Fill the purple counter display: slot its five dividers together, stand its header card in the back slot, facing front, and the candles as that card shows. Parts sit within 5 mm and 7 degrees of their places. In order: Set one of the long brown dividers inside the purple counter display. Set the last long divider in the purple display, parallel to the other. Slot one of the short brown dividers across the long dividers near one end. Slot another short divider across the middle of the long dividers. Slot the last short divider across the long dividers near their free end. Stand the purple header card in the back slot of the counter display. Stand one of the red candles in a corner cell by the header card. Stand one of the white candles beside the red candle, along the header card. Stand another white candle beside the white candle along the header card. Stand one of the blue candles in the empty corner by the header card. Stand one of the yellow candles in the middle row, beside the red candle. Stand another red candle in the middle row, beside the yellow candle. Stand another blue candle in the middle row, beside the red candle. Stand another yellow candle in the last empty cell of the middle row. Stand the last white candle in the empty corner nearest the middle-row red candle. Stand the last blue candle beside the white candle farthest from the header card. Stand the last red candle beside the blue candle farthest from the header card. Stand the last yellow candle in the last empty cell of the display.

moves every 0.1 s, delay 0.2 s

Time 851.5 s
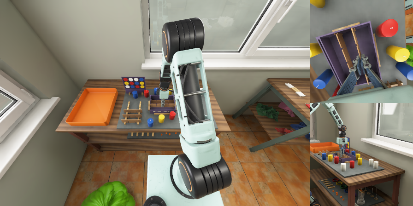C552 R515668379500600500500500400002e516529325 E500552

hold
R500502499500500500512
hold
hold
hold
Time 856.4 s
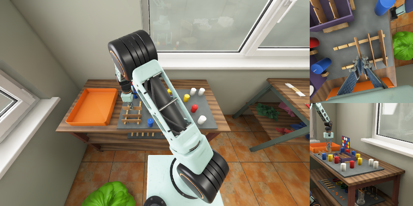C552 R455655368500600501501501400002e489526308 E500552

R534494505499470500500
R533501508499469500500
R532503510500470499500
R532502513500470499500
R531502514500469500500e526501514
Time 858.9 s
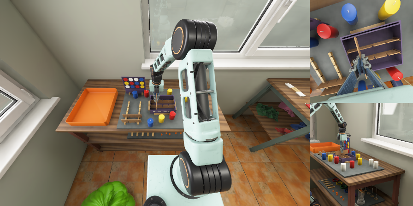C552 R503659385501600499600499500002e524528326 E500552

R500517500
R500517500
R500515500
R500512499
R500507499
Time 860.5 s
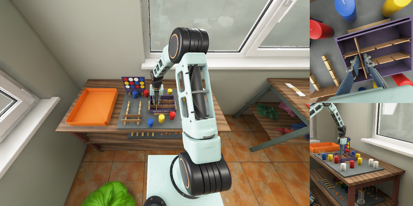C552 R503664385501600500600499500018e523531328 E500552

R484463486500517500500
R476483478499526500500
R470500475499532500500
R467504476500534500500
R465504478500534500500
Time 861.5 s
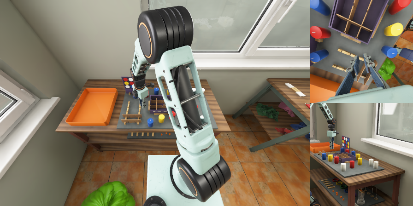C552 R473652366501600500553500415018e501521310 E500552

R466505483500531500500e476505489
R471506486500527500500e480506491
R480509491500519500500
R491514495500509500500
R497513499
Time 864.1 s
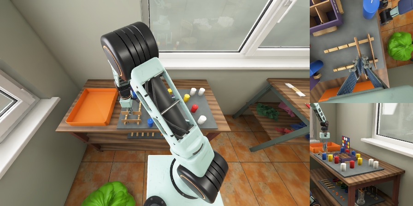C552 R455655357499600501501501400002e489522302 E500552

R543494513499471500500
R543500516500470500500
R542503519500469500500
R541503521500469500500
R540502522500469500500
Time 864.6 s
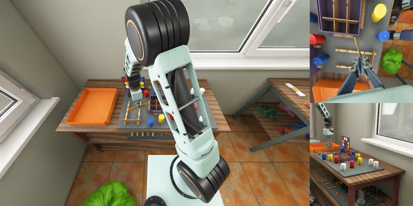C552 R475648363500600500547500412002e504517307 E500552

R540502523500468499500
R540502522500469499500
R540503522500469500500
R541502523500469500500
R539502522500470500500
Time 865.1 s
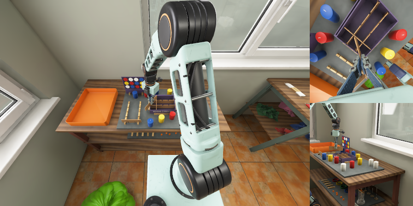C552 R497649375500600500588500453002e519519315 E500552

R532503518500474500500
R525505514501480500500
R515511508501488499500
R505513503
R501510501500499500500
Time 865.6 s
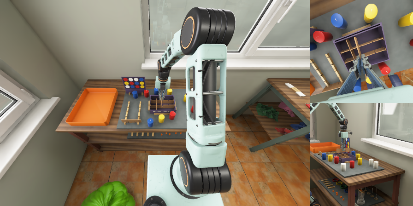C552 R515651385500600500600500498002e529523321 E500552

R500504500
hold
hold
R500500500
hold
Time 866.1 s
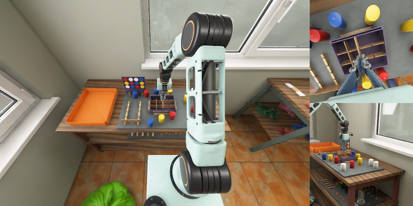C552 R516654385500600500600500500002e530524323 E500552

hold
R500505500
R499511500
R499514500
R500514500
R500514500
R500516500
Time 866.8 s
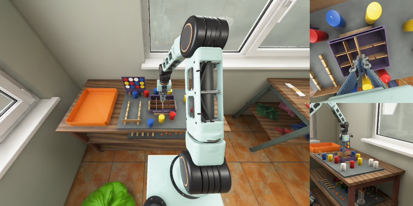C552 R516659385500600500600500500002e529527325 E500552

R500517500
R500516500
R500515500
R500512500
R500507500
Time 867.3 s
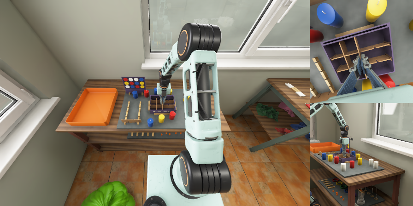C552 R516667385500600500600500500002e528532329 E500552

R500504500
hold
hold
R500504500500500500512
hold
hold
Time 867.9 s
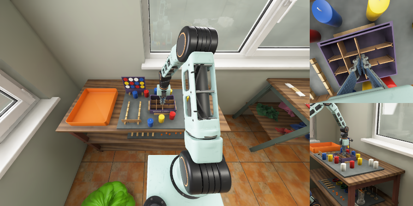C552 R516669385500600500600500500002e528532330 E500552

hold
R500489500
R500471500e505483487
R496457497500503500500e503475479
R490453491500509500500e497472474
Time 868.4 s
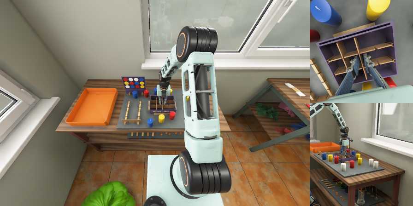C552 R516667385500600500600500500018e529529327 E500552

R478464482500517500500
R468485471500526500500
R460499466499532500500
R456504467499534500500
R456505471500534500500
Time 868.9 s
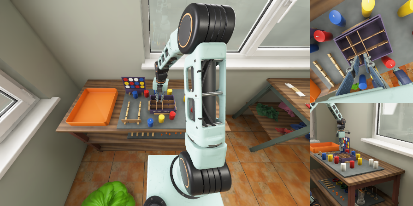C552 R504650375500600501595500469018e520518314 E500552

R454505471500535500500
R454505472500534500500
R453505473500534500500
R453505473499534500500
R453504473500534500500
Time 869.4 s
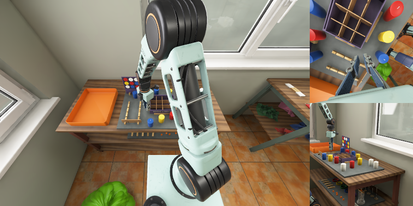C552 R479653359500600501557500418018e502517306 E500552

R457505475500531501500
R463506479500526501500
R475509486500519500500
R488514493500510500500
R497513498
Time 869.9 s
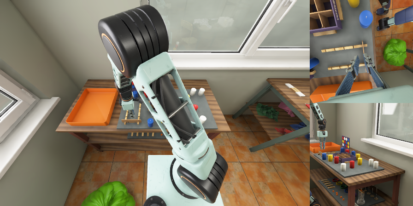C552 R456656347500600500505500400018e486520297 E500552

R500507500
hold
hold
R500501500
hold
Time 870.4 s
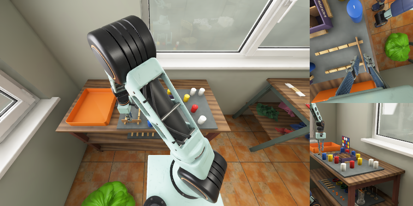C552 R455660346500600500500500400018e485522299 E500552

R500500500
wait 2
R500509500
R500518500
R500522501
R500520501500500500482
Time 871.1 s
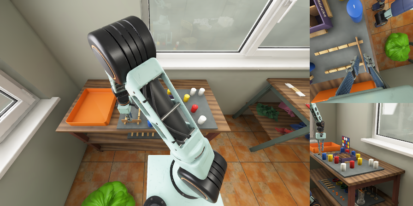C552 R455663345500600500500500400018e483524300 E500552

R501514500
R501506500
R500501500
hold
hold
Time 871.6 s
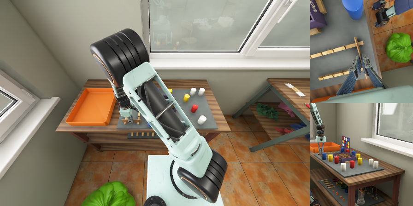C552 R455670346500600500500500400002e481528303 E500552

hold
hold
R500481500
R500462500500499500500
R505451500500497500500e524473483
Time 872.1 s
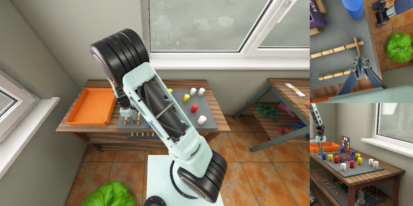C552 R455669345500600500500500400002e482526301 E500552

R512453501499494500500
R530467505499485500500
R545486509500475499500
R551498514499471499500
R552501520499470499500
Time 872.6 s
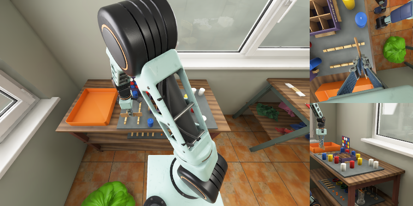C552 R464647347499600501517501401002e498513296 E500552

R549503526500470500500
R547503530500470500500
R546502532500470499500
R546502532500470499500
R545502531501471500500
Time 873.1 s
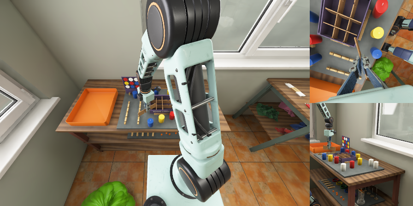C552 R491648360500600500567500426002e513513306 E500552

R546502531500470500500
R546502531500470500500
R544503531501471500500
R540503527501474500500
R533504523501478500500
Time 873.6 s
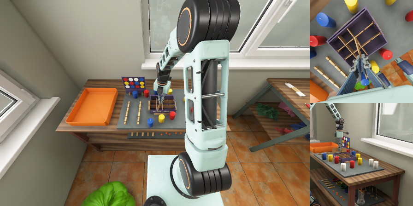C552 R514649375500600499595500468002e526517314 E500552

R520510514500487499500
R508514506500495499500
R501511501
hold
hold
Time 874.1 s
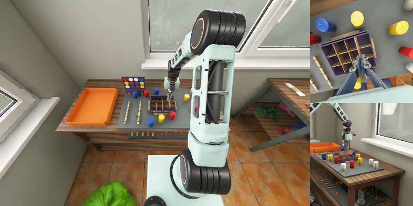C552 R528653385500600500600500499002e535523321 E500552

hold
R500500500500499500500
hold
hold
R500506500
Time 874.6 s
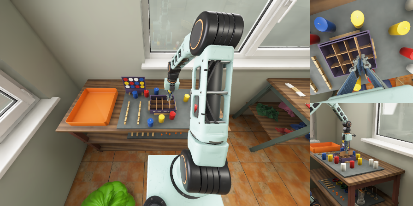C552 R528654385501600500600499500002e535524322 E500552

R500511500
R500514500
R500514500
R500514500
R500516500
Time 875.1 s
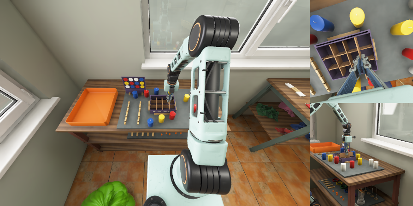C552 R528660385501600500600499500002e535526325 E500552

R500518500
R500517500
R500516500
R500513500
R500508499
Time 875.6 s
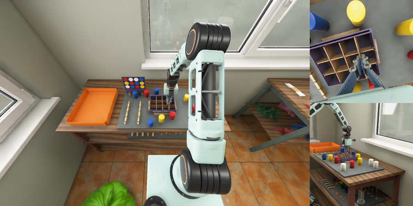C552 R528667385501600500600499500002e535530328 E500552

hold
hold
R499504500500499500512
hold
hold
R500500500500500500500
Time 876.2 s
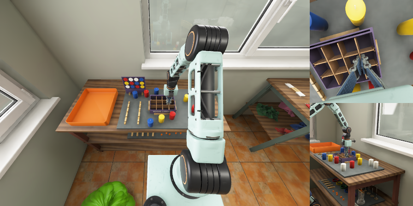C552 R528669385500600500600500501007e535532330 E500552

hold
hold
R500490500
R500472500
R496457501501498501508
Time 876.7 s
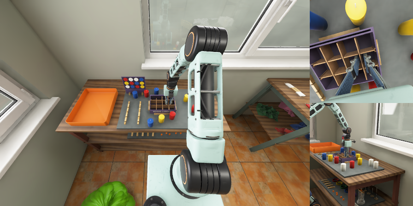C552 R528669385500600500600500501018e535531329 E500552

R491451504501495502500
R482454507502489502500
R470461512503482504500
R460469516505477505500
R456477518506474505500
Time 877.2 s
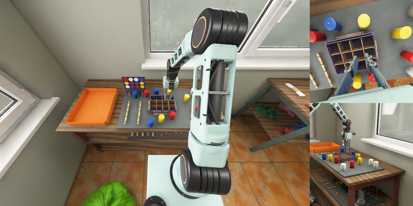C552 R522646387497600503599502514026e535520318 E500552

R453480519506472506500
R453482519506472507500
R454482521506472507500
R453481522507471507500
R454481524507471507500
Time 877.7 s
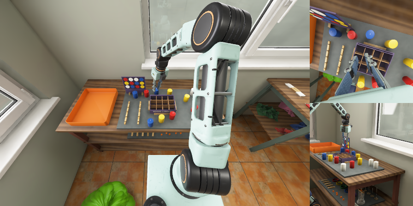C552 R498634398484598509579507560026e535522321 E500552

R456481524507472506500
R455481525507472506500
R455482526507472507500
R457482526506473507500
R460483524506475506500
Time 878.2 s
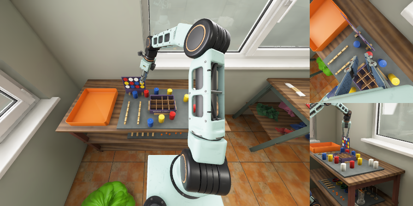C552 R473623411468594508535504594026e533535332 E500552

R469490518505480505500
R482502510504488503500
R493507505502495502500
R498505503
hold
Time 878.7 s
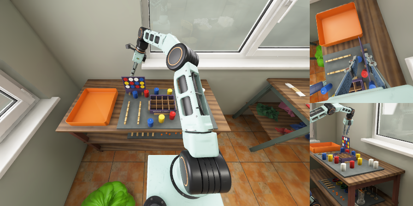C552 R458618420459591501500499600026e524550340 E500552

hold
R500500500
hold
hold
R502503501501501500500
R503508503501502500500
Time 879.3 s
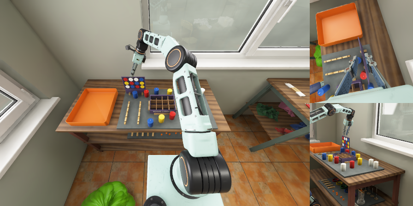C552 R457620421458591502499498600026e524552341 E500552

R503519503
R501530502
R500536501
R500535501
R500534501
